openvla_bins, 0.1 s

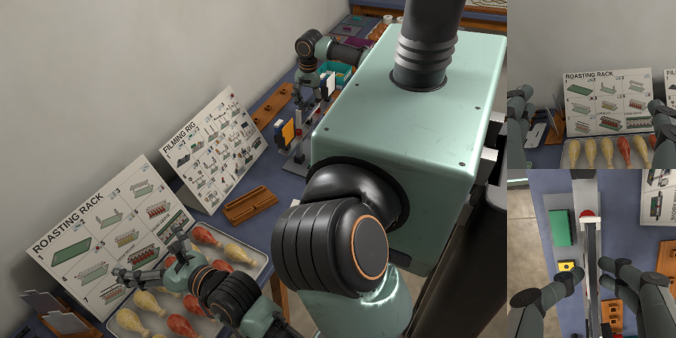R 190 -231 1294, 7 68 73, -83 -37 42, 16, tips 0 -17 145, 12 16 146, -12 16 147. L -214 171 746, -78 -20 59, 60 -53 61, 126, tips 0 75 145, 12 -74 147, -12 -74 147. Base. Camera 1000, -11 -71 -69

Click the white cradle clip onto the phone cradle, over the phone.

128 128 128 128 128 128 33 128 128 128 128 128 128 128 128 128 128 128 128 128 128 128 255 128 128 128 128 128 128 128 128 128 128 128 128
